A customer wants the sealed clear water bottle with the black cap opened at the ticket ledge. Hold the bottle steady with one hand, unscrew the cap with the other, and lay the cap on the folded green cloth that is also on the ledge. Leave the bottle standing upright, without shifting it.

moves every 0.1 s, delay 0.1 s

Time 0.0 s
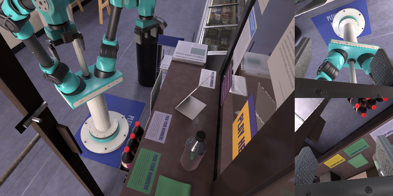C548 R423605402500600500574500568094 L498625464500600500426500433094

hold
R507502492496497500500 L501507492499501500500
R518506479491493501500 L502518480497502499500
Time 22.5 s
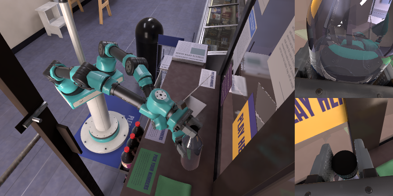C548 R549653344579519442441500420034 L550688338535491407407507465079

R503500503498472501500
R502500503498478500500
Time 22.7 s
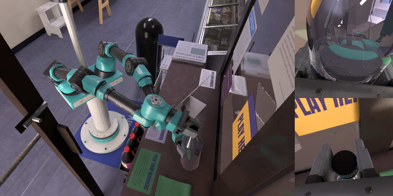C548 R549653345589520460459498409034 L550688338535491407407508465079

R500499501499485501500
R499497500500492501500
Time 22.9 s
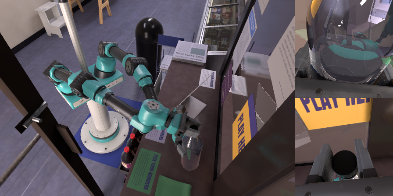C548 R550652345594519473473496404034 L550688338535491407407507465079

R499496500 L501500500
L501500501
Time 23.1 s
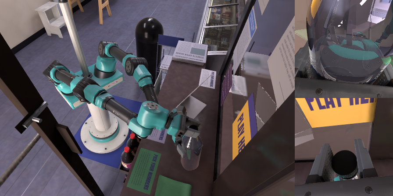C548 R550652345595520477477496403034 L550688338535491407407507465079

hold
R499497499
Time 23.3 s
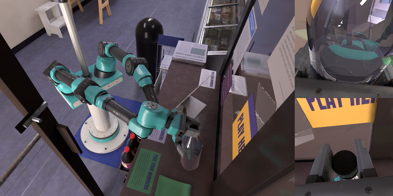C548 R550652346595520477477496403034 L550688338535491407407507465079

hold
hold
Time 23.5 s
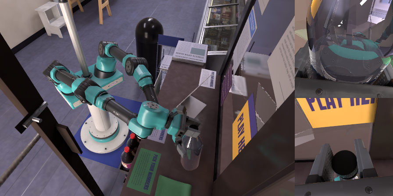C548 R550652345595520477477496403034 L550688338535491407407507465079

R498495499500501500500
R497492500
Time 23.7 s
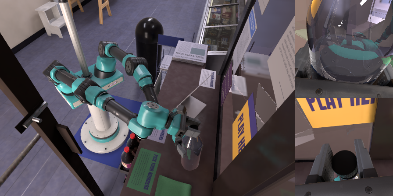C548 R550652345595520477477496403034 L550688338535491407407507465079

hold
R498495500
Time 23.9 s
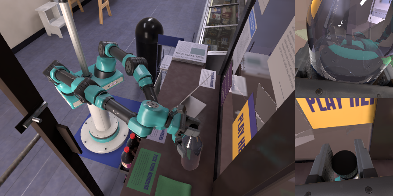C548 R550650346595520477477496403034 L550688338535491407407507465079

hold
hold
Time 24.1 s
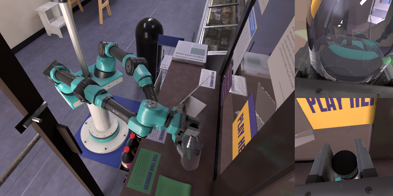C548 R549650346595520476477496403034 L550688338535491407407507465079

R498489499500504500500
R497481500500508499500
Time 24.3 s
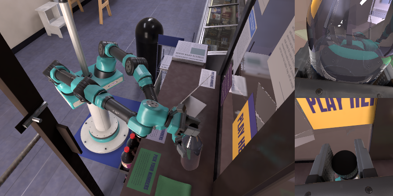C548 R549650346595521476476496403034 L550688338535491407407507465079

R494478503500506499500
R492486502
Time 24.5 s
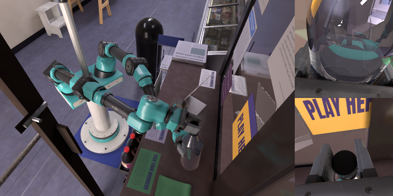C548 R549644346593519470470496405034 L551688338535491407407506465079

R482493489501502502500
R471501475502503504500 L500500499500500500500
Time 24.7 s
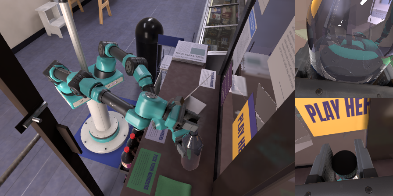C548 R546642346593520469469497405034 L550688338535491407407506465079

R466510465503504505500 L502501497502500502500
R467520463503504505500 L505502496503500505500
